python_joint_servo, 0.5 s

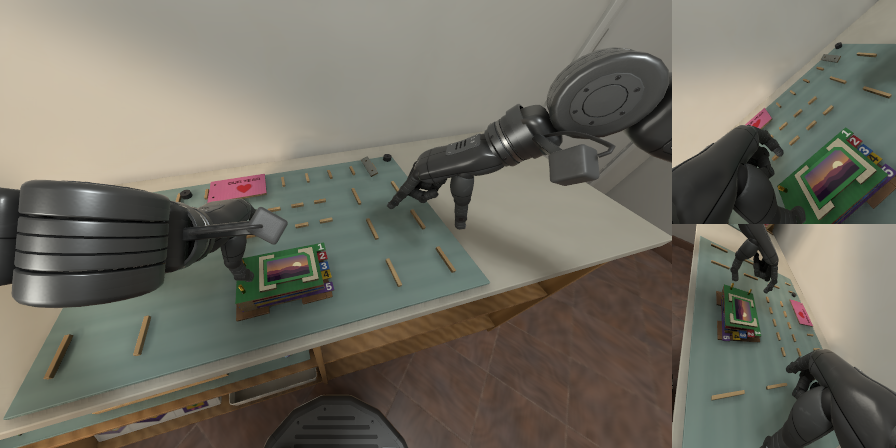R joints 129 58 -98 114 115 -61 -10, 458 -151 147, 0 0 -100, 42 91 0, 71, tips 15 -12 123, 16 103 125, 6 45 83, -10 40 66, -21 39 60. L joints 125 49 -89 144 72 -92 100, 399 137 115, 7 -6 -100, -99 -8 -7, 46, tips 14 -5 123, 15 -89 123, 7 -44 74, -10 -40 66, -21 -39 59. Torso joints 149. Base. Head 0 36. Camera 189 0 421, 66 0 -75, 0 -100 0
right.servo_j([2.251, 1.010, -1.712, 1.989, 2.001, -1.063, -0.175])
right.gripper.move(0.071)
right.move_thumb(0.015, -0.012, 0.123)
right.move_index(0.016, 0.103, 0.125)
right.move_middle(0.006, 0.045, 0.083)
right.move_ring(-0.010, 0.040, 0.066)
right.move_little(-0.021, 0.039, 0.060)
left.servo_j([2.174, 0.863, -1.554, 2.513, 1.254, -1.605, 1.744])
left.gripper.move(0.046)
left.move_thumb(0.014, -0.005, 0.123)
left.move_index(0.015, -0.089, 0.123)
left.move_middle(0.007, -0.044, 0.074)
left.move_ring(-0.010, -0.040, 0.066)
left.move_little(-0.021, -0.039, 0.059)
torso.move(0.149)
base.move(0.000, 0.000, 0.000)
head.move(0.002, 0.629)

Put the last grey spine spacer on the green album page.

right.servo_j([2.255, 1.006, -1.721, 1.987, 1.972, -1.045, -0.116])
right.gripper.move(0.058)
right.move_thumb(0.015, -0.002, 0.124)
right.move_index(0.015, 0.094, 0.125)
right.move_middle(0.006, 0.043, 0.074)
right.move_ring(-0.010, 0.041, 0.066)
left.servo_j([2.172, 0.906, -1.549, 2.502, 1.256, -1.579, 1.678])
left.gripper.move(0.047)
left.move_thumb(0.013, -0.005, 0.123)
